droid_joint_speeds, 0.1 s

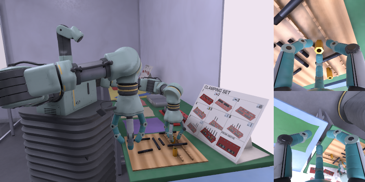R joints 110 53 -97 101 -117 119 73, 481 -302 210, 0 0 -100, -43 90 0, 40, tips 0 -29 147, 24 14 147, -24 14 147. L joints 77 27 -79 89 -141 117 48, 540 129 38, 0 0 -100, 89 45 0, 36, tips 0 26 146, 23 -13 147, -22 -13 146. Torso joints 302. Base. Camera 707 -835 486, -34 92 -20, 94 34 -3

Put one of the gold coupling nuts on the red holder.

[0.00, 0.00, 0.00, 0.00, 0.00, 0.00, 0.00, 0.72, 0.000, 0.000, 0.000, 0.000, 0.000, 0.000, 0.000, 0.000, 0.000, 0.00, 0.00, 0.00, 0.00, 0.00, 0.00, 0.00, 0.75, 0.000, 0.000, 0.000, 0.000, 0.000, 0.000, 0.000, 0.000, 0.000, 0.000, 0.000, 0.000, 0.00]
